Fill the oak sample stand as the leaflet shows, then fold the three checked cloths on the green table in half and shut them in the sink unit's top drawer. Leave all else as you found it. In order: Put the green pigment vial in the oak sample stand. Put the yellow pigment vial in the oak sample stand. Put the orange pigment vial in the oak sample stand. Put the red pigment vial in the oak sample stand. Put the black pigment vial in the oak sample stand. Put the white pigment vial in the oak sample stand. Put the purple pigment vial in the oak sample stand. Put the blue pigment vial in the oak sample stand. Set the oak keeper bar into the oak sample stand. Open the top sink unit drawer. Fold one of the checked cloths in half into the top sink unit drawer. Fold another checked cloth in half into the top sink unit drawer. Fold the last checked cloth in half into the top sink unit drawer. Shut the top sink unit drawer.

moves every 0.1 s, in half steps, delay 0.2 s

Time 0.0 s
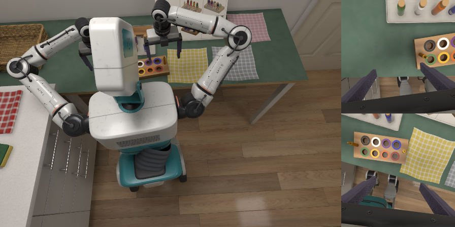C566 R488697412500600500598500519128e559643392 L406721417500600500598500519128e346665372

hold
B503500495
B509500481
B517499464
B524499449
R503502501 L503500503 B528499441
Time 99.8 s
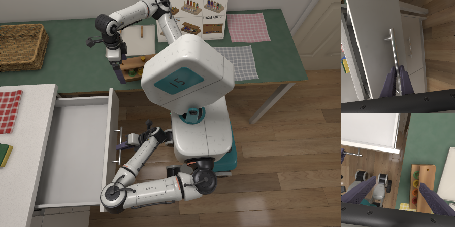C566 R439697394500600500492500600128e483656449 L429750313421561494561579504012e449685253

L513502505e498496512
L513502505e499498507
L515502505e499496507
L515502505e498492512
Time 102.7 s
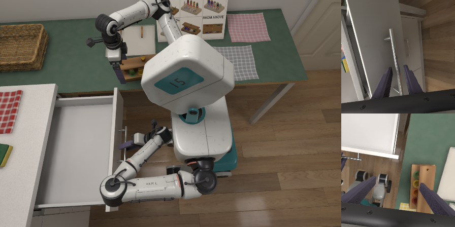C566 R439697394500600500492500600128e483656449 L435750313421561494561579504034e449681259

L526488506504502474500e512462476
L529480503503502471504e514466466
L522468502501500467500e517472456
L513456501503500466507e521474446
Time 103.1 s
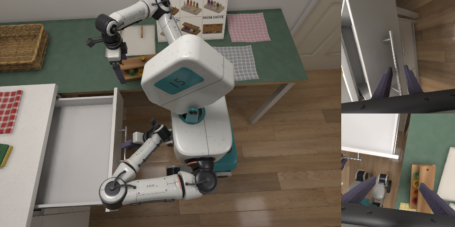C566 R439697394500600500492500600128e483656449 L439748314431572496572569505034e451674254

L509448501503500466500
L506448500503500466503
L502446495503500466500
L496446486502500469503
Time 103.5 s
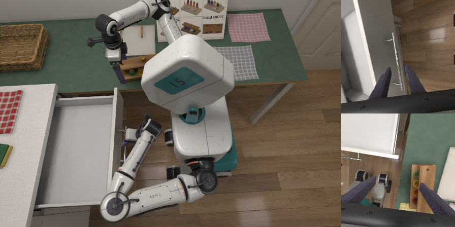C566 R439697394500600500492500600128e483656449 L442739314449586497586551505041e454670245

L484446472502500469500
L471446456502498469500
L461450443502498473500
L453454435501500476505
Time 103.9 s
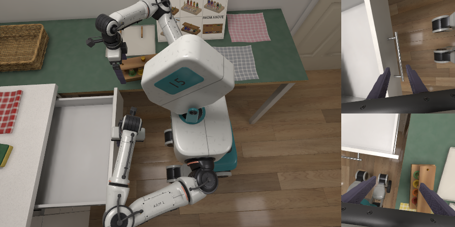C566 R439697394500600500492500600128e483656449 L440725310476597499597524506047e459669234

L452458436502500478500e519488477
L456460440500500480500e519472488
L468468455501500487500e514472496
L480482474499498492500e511476500
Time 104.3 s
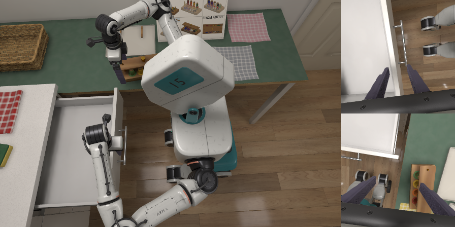C566 R439697394500600500492500600128e483656449 L431716298493600501600507507052e462668229

L490492487e505484502
L497498497500500500500e501494502
hold
hold
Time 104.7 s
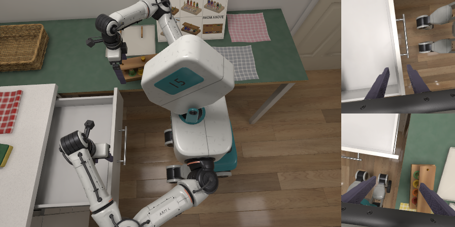C566 R439697394500600500492500600128e483656449 L426711291501600501600498507052e464663229

hold
B500500496
B500500490
B500500484
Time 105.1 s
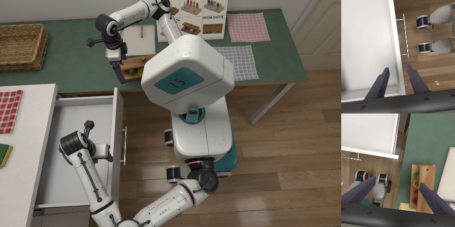C566 R440697395500600500493500600128e484656449 L426711291501600501600499507052e464663229

B500500477
L498500501 B500500470
R501500502 B500500464
L501500502 B500500458
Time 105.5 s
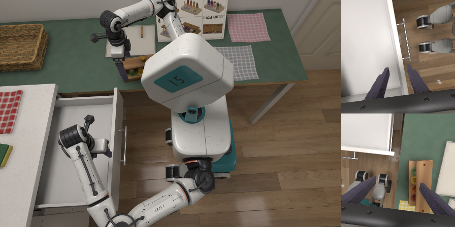C566 R444697401500600500500500600128e492656453 L423711299501600501600499500052e457663234

B500500452
B500500447
B500500442
B500500437
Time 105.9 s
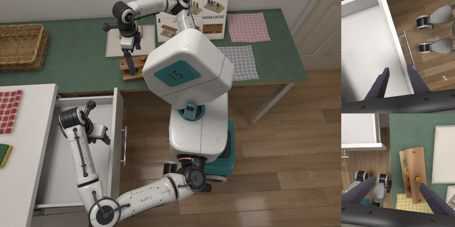C566 R456697413500600500514500599128e511656457 L420711315502600501599499485052e444663247

B500500433
R503500501 B500500430
L501500502 B500500427
B500500423
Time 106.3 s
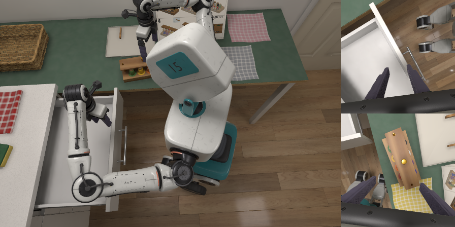C566 R475697428500600500535500594128e538656459 L420711339502600500594499465052e429663267

B500500421
B500500420
B500500419
B500500418
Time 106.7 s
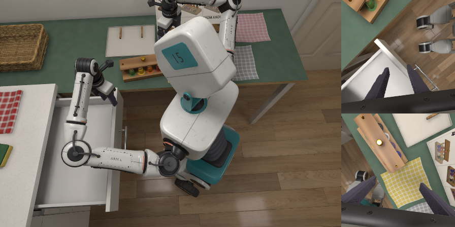C566 R501697439500600500556500583128e570656454 L426711367502600500582498443052e417663294

B500500418
B500500419
B500500420
B500500422
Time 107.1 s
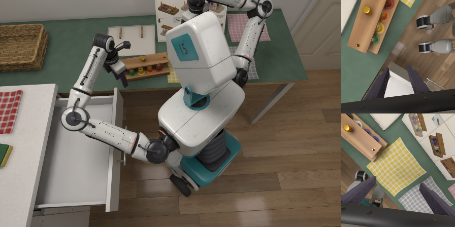C566 R526697443500600500573500568128e593656445 L437711390502600499568498426052e412663318

B500500424
B500500427
B500500431
B500500435
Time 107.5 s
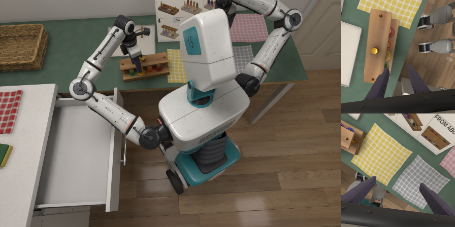C566 R557697441500600500589500546128e625656422 L456711413501600499545498411052e414663354

B500500438
B500500443
R498500501 B500500448
L498500501 B500500454
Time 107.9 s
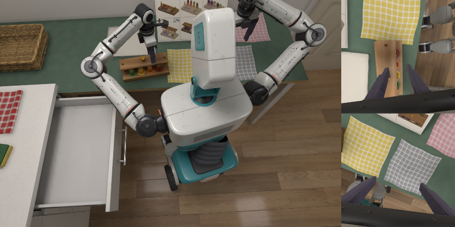C566 R578697434500600500596500528128e641656402 L474711427501600499527499404052e422663377

B500500460
B500500466
B500500472
L499500498 B500500479
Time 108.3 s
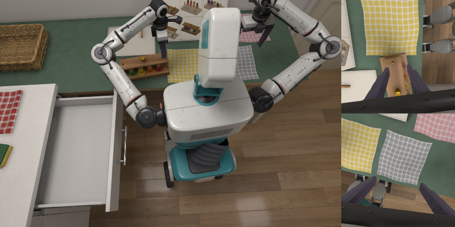C566 R590697428500600500599500516128e648656391 L486711433501600499516499401052e427663388

B500500485
R498500501 L497500499 B500500492
hold
hold
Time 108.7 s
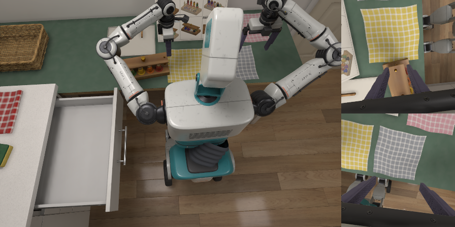C566 R596697425500600500599500510128e652656382 L492711436501600499510499400052e431663396

hold
hold
R493504503500508500497 L503504503
R483508505500516500490 L505508507500502500500
R474512506500526500500 L508514510500504500500
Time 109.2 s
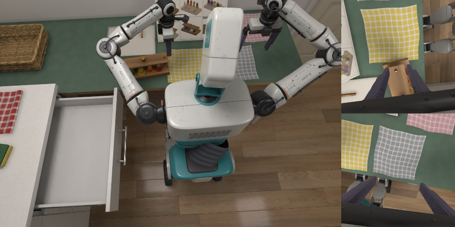C566 R596697425500600500600500509128e652656383 L492711436501600499510499400052e431663396

R469516509500532500491 L511518511501504502500
R467518509500534500500 L512520512503504501500
R467518509500536500494 L512522512502504499500
R465516510501536502500e480482510 L508522510500504500500
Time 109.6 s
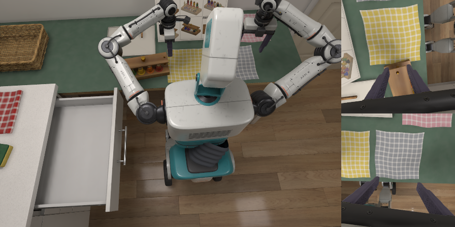C566 R590700427501600500599499488111e648654386 L494714438500600499507499400052e433665398

R465516510501536502493 L505522507500504500500
R466516507500534500500 L504524505
R465516510500534500493 L504526505
R465516510501534502500 L503526503
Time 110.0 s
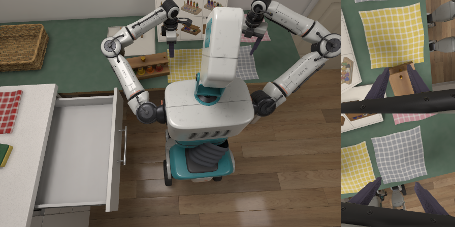C566 R582704429501600500592499461098e643650389 L496720440500600499504499400052e434667399

R467518509501536502494 L503524501
R467518509500536500500e474484511 L500524500
R465516510500534500493e472482510 L500526500500502500500
R465516510501534502500e472486511 L500526500
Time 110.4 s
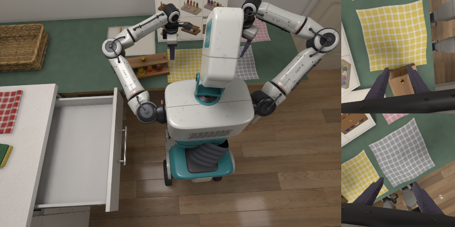C566 R574708431500600500578500437085e637647393 L497725440500600499504499400052e434670400

R467516509501534502493 L500526500
R467516509500534500500 L498526501
R465518510500536500494 L500526500
R465520510501536502500 L500526500
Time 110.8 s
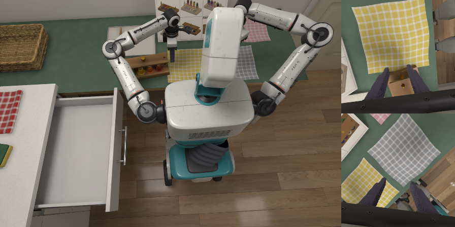C566 R567712434500600500558500419071e630644396 L496731440500600499503499400052e433673400

R465520510501534502494 L500524500e497504499
R462530512500534500500 L500524500
R457542516500534500496e456494520 L500524500
R456560518501532502500e452502526 L500526500
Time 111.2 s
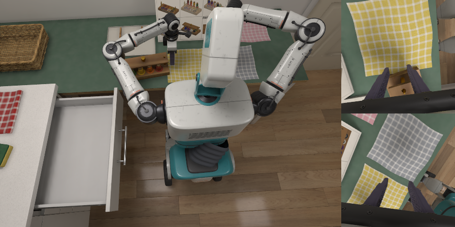C566 R559716436500600500534500406059e622643400 L496737440500600499503499400052e433675401

R456572518501528502497e452512531 L500526500
R460580519501522502500 L500526500
R466580516503518501500 L500524500
R480570508503510501500 L500520500
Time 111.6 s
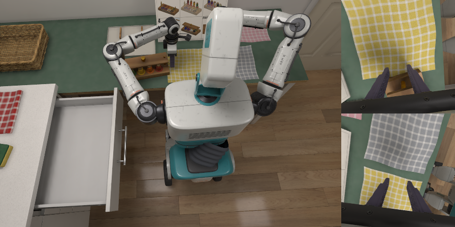C566 R549731440500600499511499401052e612645407 L496743440500600499503499400052e432677401

R493558503500504500500 L500516500
R498540501 L500510500
R500522500 L500506500
R500510500
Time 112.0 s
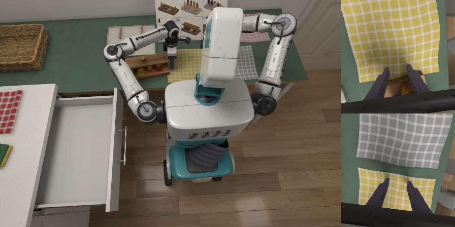C566 R545744442501600500504500400052e607649411 L496747440500600499503499400052e432679401

hold
hold
hold
hold
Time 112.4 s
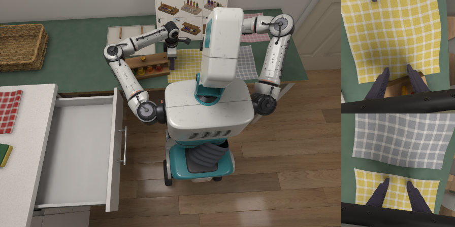C566 R545747442500600500504500400052e607650412 L496747440500600499503499400052e432679401

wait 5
R500502500 L500502500
L500506500
R500504500 L500508500
L500506500
R500502500
